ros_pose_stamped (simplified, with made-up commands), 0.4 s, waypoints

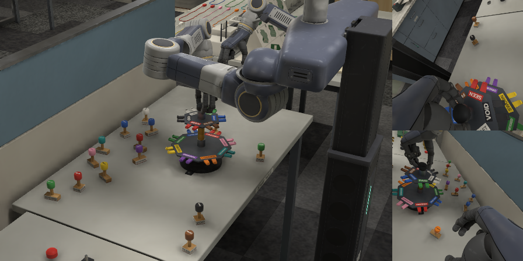R 404 -370 225, -20 17 -97, 65 76 0, 42, tips 15 18 124, 23 76 126, 6 75 126, -10 40 66, -21 39 60. L 381 -68 208, 17 -14 -98, 78 -59 22, 31, tips 16 -21 125, 24 -68 125, 7 -67 125, -10 -43 56, -22 -41 51. Base. Camera -366 1414 1005, 41 -78 -47, -89 -46 1
right_pose: {position: {x: 0.4044, y: -0.3695, z: 0.2253}, orientation: {x: -0.342, y: -0.931, z: -0.048, w: 0.123}}
right_gripper: {position: 0.0423}
right_thumb: {thumb_x: 0.0146, thumb_y: 0.0182, thumb_z: 0.1243}
right_index: {index_x: 0.0235, index_y: 0.0757, index_z: 0.1256}
right_middle: {middle_x: 0.0065, middle_y: 0.0753, middle_z: 0.1256}
right_ring: {ring_x: -0.0096, ring_y: 0.0403, ring_z: 0.0656}
right_little: {little_x: -0.0209, little_y: 0.0388, little_z: 0.0598}
left_pose: {position: {x: 0.3807, y: -0.0682, z: 0.2085}, orientation: {x: 0.891, y: 0.441, z: 0.046, w: 0.099}}
left_gripper: {position: 0.0313}
left_thumb: {thumb_x: 0.0157, thumb_y: -0.0215, thumb_z: 0.1248}
left_index: {index_x: 0.0237, index_y: -0.0683, index_z: 0.1250}
left_middle: {middle_x: 0.0067, middle_y: -0.0672, middle_z: 0.1249}
left_ring: {ring_x: -0.0098, ring_y: -0.0426, ring_z: 0.0561}
left_little: {little_x: -0.0217, little_y: -0.0415, little_z: 0.0511}
base: {forward: 0.0000, left: 0.0000, turn_left: 0.000}

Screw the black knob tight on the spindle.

right_pose: {position: {x: 0.4046, y: -0.3696, z: 0.2252}, orientation: {x: -0.342, y: -0.931, z: -0.047, w: 0.123}}
right_gripper: {position: 0.0428}
right_thumb: {thumb_x: 0.0147, thumb_y: 0.0174, thumb_z: 0.1243}
right_index: {index_x: 0.0233, index_y: 0.0762, index_z: 0.1255}
right_middle: {middle_x: 0.0064, middle_y: 0.0757, middle_z: 0.1256}
right_little: {little_x: -0.0206, little_y: 0.0389, little_z: 0.0599}
left_pose: {position: {x: 0.3811, y: -0.0684, z: 0.2084}, orientation: {x: 0.704, y: 0.701, z: 0.082, w: 0.077}}
left_gripper: {position: 0.0373}
left_thumb: {thumb_x: 0.0155, thumb_y: -0.0188, thumb_z: 0.1248}
left_index: {index_x: 0.0237, index_y: -0.0715, index_z: 0.1250}
left_middle: {middle_x: 0.0066, middle_y: -0.0712, middle_z: 0.1249}
left_ring: {ring_x: -0.0099, ring_y: -0.0428, ring_z: 0.0559}
left_little: {little_x: -0.0213, little_y: -0.0413, little_z: 0.0513}
base: {forward: -0.0002, left: -0.0001, turn_left: 0.000}
